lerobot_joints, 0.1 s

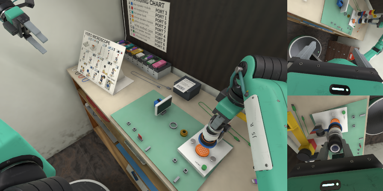R joints 125 79 -106 99 -76 99 133, 513 -511 249, 9 13 -99, -92 38 -4, 37. L joints 104 57 -57 122 -55 80 -110, 405 144 406, 13 -64 -76, -17 -77 62, 110. Torso joints 586. Camera 132 -470 651, 62 40 -68, 52 -85 -3
{"right_j1.pos": 124.5, "right_j2.pos": 78.9, "right_j3.pos": -105.8, "right_j4.pos": 98.6, "right_j5.pos": -75.7, "right_j6.pos": 99.3, "right_j7.pos": 133.5, "right_grip.pos": 34, "left_j1.pos": 104.2, "left_j2.pos": 57.4, "left_j3.pos": -57.1, "left_j4.pos": 122.4, "left_j5.pos": -54.6, "left_j6.pos": 80.4, "left_j7.pos": -109.9, "left_grip.pos": 100, "t1.pos": 586.0}

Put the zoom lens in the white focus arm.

{"right_j1.pos": 127.4, "right_j2.pos": 76.1, "right_j3.pos": -110.3, "right_j4.pos": 99.4, "right_j5.pos": -78.3, "right_j6.pos": 101.0, "right_j7.pos": 135.4, "right_grip.pos": 0, "left_j1.pos": 104.2, "left_j2.pos": 57.3, "left_j3.pos": -57.1, "left_j4.pos": 122.3, "left_j5.pos": -54.6, "left_j6.pos": 80.5, "left_j7.pos": -109.9, "left_grip.pos": 100, "t1.pos": 585.6}
